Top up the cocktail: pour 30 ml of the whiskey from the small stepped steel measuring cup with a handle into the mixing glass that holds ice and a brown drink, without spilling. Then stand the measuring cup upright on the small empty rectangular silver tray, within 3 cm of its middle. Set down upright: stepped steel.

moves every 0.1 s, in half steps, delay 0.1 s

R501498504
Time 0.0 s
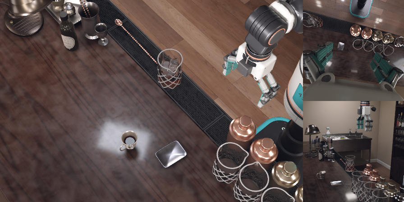C560 R560762411500600500564500423120e660693481

R493502506498506499500
R481508507495516495500
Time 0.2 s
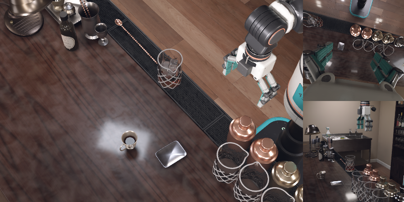C560 R560762411500600500563500422120e660693481

R470516510492524492500
R462520512492530492500
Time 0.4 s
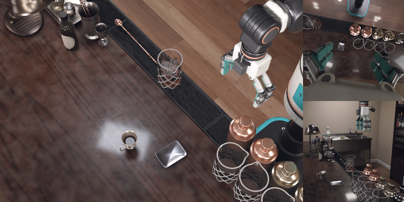C560 R558764412502600498557497418120e659693480

R460522515492534492500
R463524516489534490500
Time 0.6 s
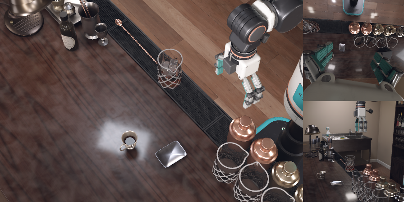C560 R553767413505600494546492412120e655693479

R465524515489534490500
R463524516489534490500
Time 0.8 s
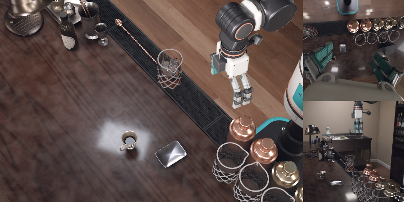C560 R549770414508599489534487407120e652694478

R462528514489532490500
R464528514491532490500
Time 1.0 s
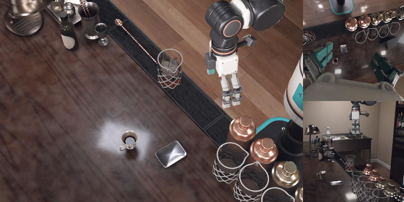C560 R544773416510598484521482404120e649695477

R467528515492534492500
R467528515490534492500
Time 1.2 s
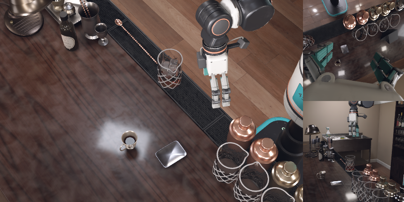C560 R540776417512597479508478403120e645695476

R467528515489532490500
R467528515489532490500
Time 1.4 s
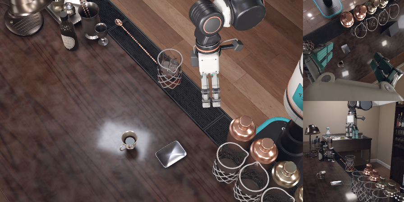C560 R536780418512596473494474404120e642696476

R466530513492534492500
R468530513492534492500
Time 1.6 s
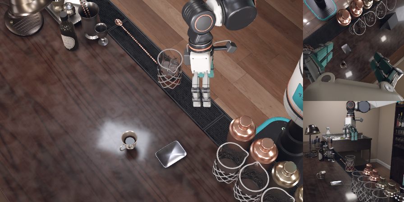C560 R532783420512594468481471406120e638697476

R468530513489534490500
R469530514489532490500
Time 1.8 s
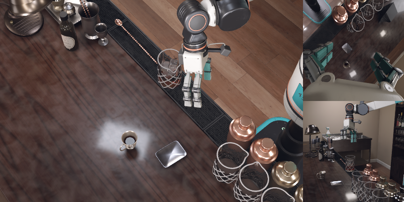C560 R529787421511592463468469411120e635698476

R469532514490532492500
R470532512492534492500
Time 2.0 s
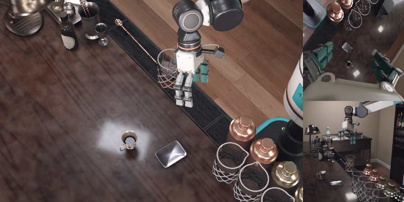C560 R525791422509590458456466417120e632699477

R470532512491534490500
R470532512489534490500
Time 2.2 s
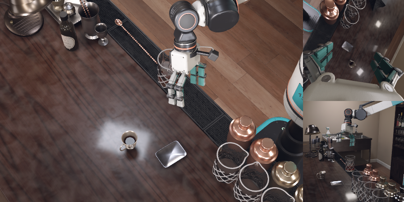C560 R521795424507589454444466425120e629700477

R470534512489532490500
R470532512490532492500
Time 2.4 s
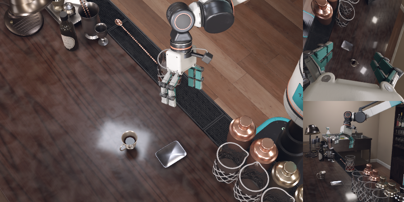C560 R517799425504586450433465434120e626701477

R470532510492534492500
R471534510491534490500
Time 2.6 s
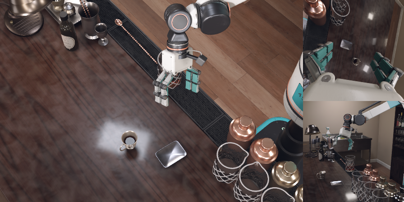C560 R514803426501584446424465445120e623702478

R471534510489532490500
R471534510490532492500
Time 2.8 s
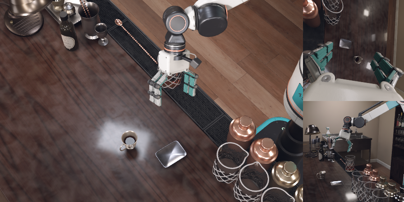C560 R510807427497582443416467456120e620704478

R471534510492534492500
R473536509491534490490
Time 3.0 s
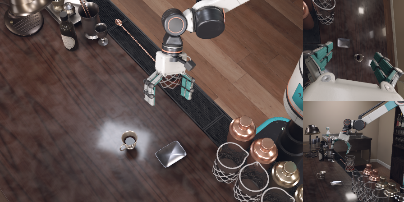C560 R507811428492580441411468469120e617705479

R473536507489534490500
R472536505492534492479
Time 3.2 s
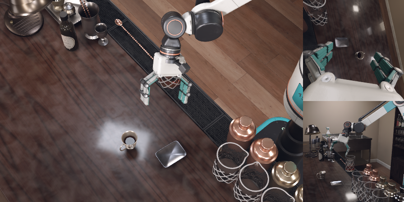C560 R503816429488578439406471482116e614707479

R474536505492532492500
R474536505490532492487
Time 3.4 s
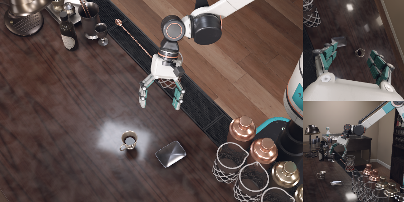C560 R500820429482577438404474495099e611709479

R474536505489534490500
R476538504491534490487
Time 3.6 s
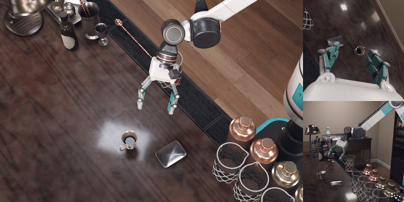C560 R496824430477575438403477509089e608711479

R476538502491534490500
R475538500492534492500
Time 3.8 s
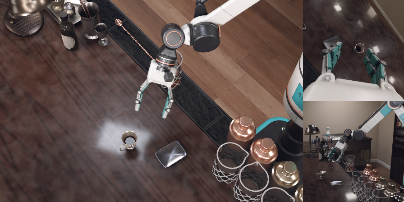C560 R493829430472574438404482522078e605713479

R477540498492532492500
R478540495491532490500
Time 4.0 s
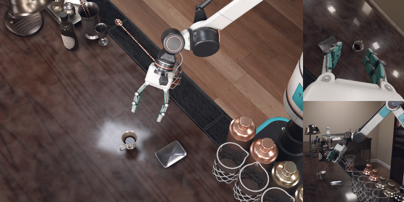C560 R490834430467572440407486535078e602715478

R480538493489534490500
R483538492490534492500
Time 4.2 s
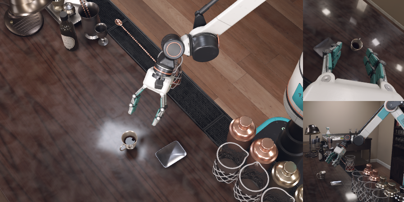C560 R487839430462572441412492547078e599718478

R487534491492530492500
R489528490494524493500
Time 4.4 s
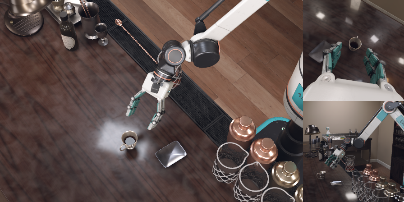C560 R485843429457570444418496558078e596721476

R494516493497514495500
R499504496499506498500
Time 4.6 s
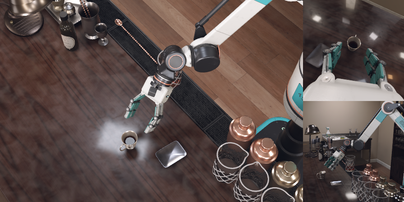C560 R484846428454570446423500564078e594723475

R504498499
hold
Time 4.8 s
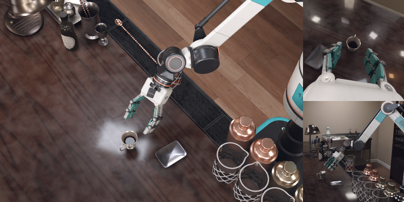C560 R483847427454571446424500566078e593723474

hold
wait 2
R506494500
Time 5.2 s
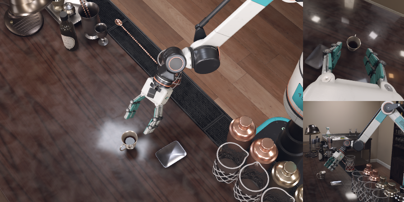C560 R484847427454571446424500565078e593723474

hold
hold
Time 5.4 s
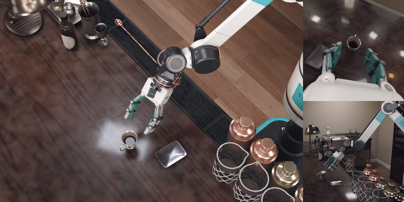C560 R484847427454571446424500565078e594723474

R502496499
hold
R501498498
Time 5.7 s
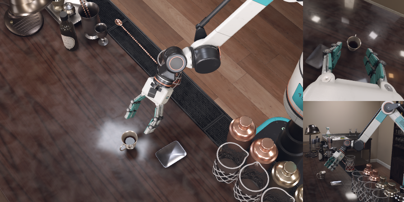C560 R484846427454571446424500565078e594723474

R496508486
R487520474
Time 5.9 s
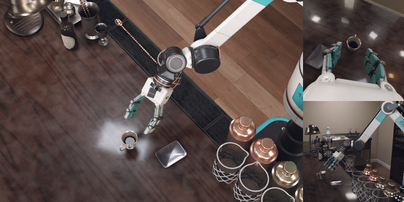C560 R484847427454571446424500565078e594723474

R482536470
R481546474
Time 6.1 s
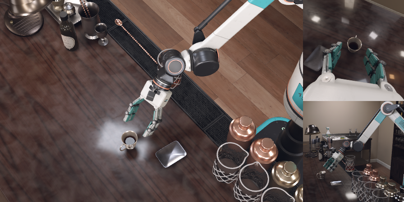C560 R482849425454571446424500565078e592725472

R484544479
R489538482
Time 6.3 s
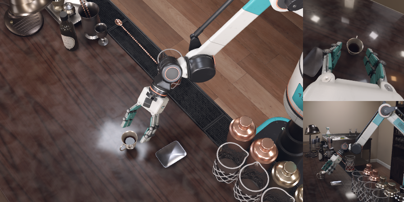C560 R480855422454571446424500565078e588730471

R495528487
R496520491
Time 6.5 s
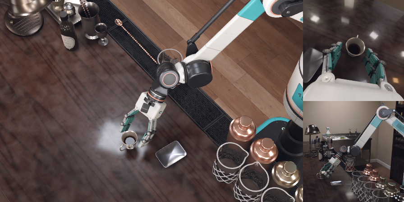C560 R478859419454571446424500565078e585734469

hold
R501500498
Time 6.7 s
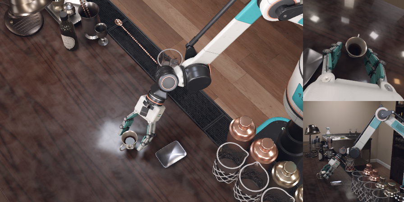C560 R477862418454571446424500565078e583736468

R504496499500500500460
R502496499500500500460
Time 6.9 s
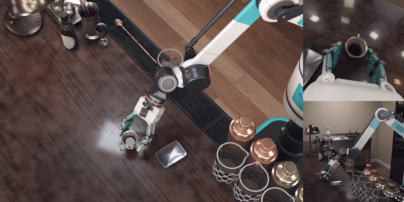C560 R477862418454571446424500565078e583737468

R502496499500500500460
R502498501500500500460
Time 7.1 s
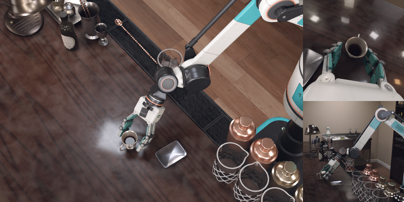C560 R477862418454571446424500565069e583737468

R504496501500500500460
R504496499500500500490
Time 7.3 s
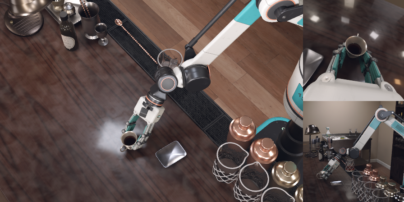C560 R477863418454571446424500565047e583737468

R502496499500500500490
R502496499500500500490
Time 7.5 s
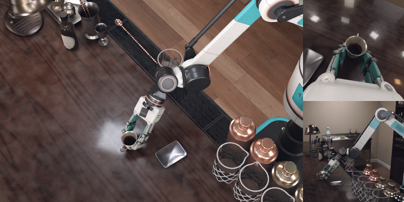C560 R477863418454571446424500565047e583737468

hold
hold
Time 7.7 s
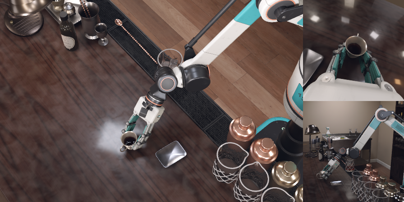C560 R477863418454571446424501565047e583737468

hold
hold
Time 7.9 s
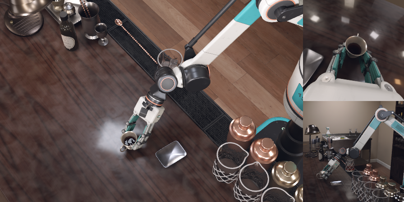C560 R477862418454571446424501565047e583737468

hold
hold
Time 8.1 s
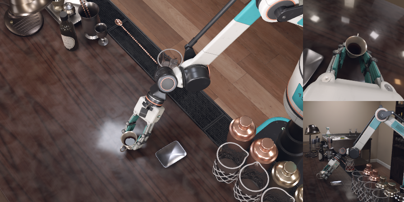C560 R477862418454571446424501565047e583737468

R504478501
R505458505
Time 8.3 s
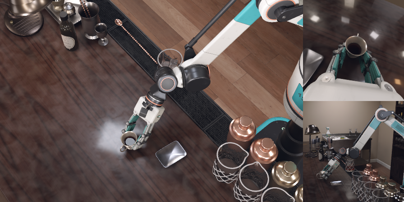C560 R477862418454571446424501565047e583737468

R509438512499500502500
R511426520497498505500
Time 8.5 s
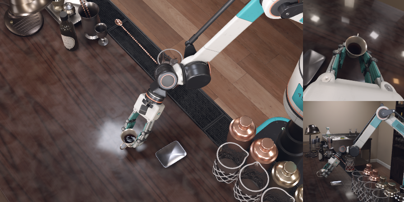C560 R477857419454571446424501565047e585734469

R515418535497496505500
R521416550495494505500
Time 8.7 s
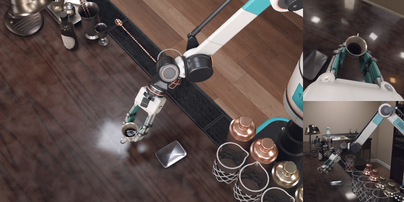C560 R478849422454570445424500565047e589729471

R527422565495494505500
R532434574495494505500
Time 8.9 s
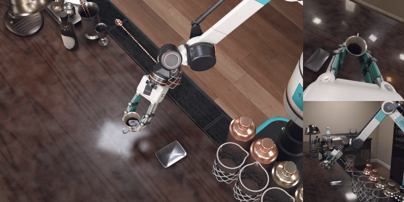C560 R481840428454568443422499563047e594723475

R534444580498494507500
R535454586500494506500
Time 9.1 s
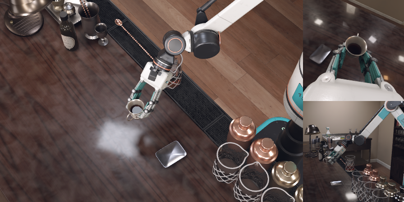C560 R484833437454566441421499561047e599718479

R538462589508492506500
R538468591517492508500
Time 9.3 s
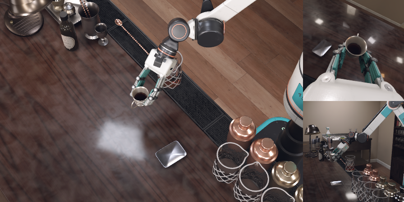C560 R488829446454566440419496559047e603714484

R538474591523494508500
R539478593525494508500
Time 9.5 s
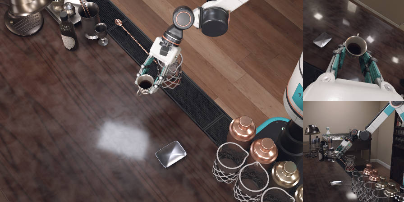C560 R492826457453568444418490556047e609710487

R538482596527494507500
R538486598527494507500
